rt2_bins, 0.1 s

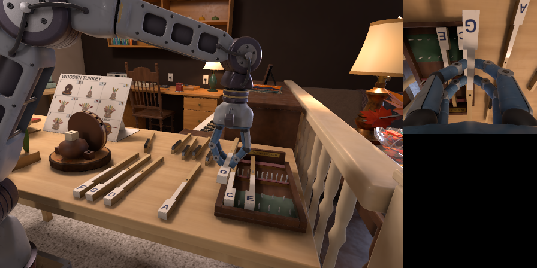R 595 -491 109, 0 2 -100, -5 100 2, 7, tips 18 -9 147, 18 14 146, -18 13 146, -18 -11 146. Camera 77 -564 344, 91 26 -31, 29 -96 3

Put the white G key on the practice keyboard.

0 131 110 127 128 127 129 255 128 128 128 128 128 128 128 128 128 128 128 128
